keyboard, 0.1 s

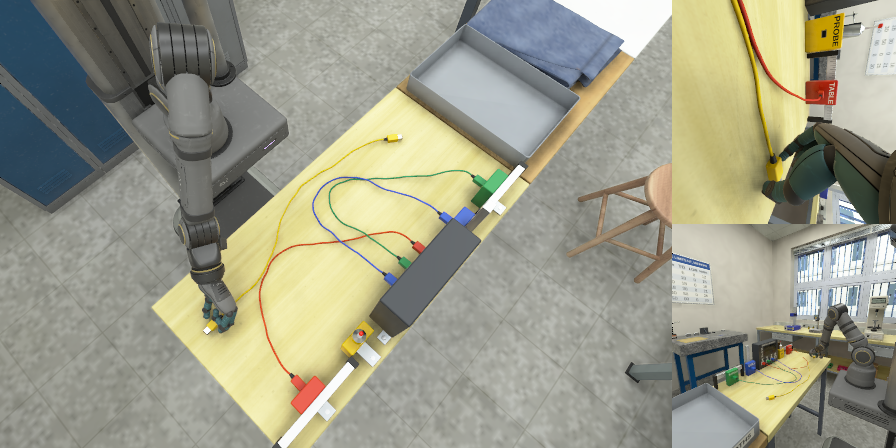R -241 862 116, -42 77 -48, 76 0 -65, 19, tips 13 17 104, 13 61 105, 6 37 62. Base. Camera 1695, 2 93 37, 100 -2 0

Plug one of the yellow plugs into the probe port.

> f1 x8
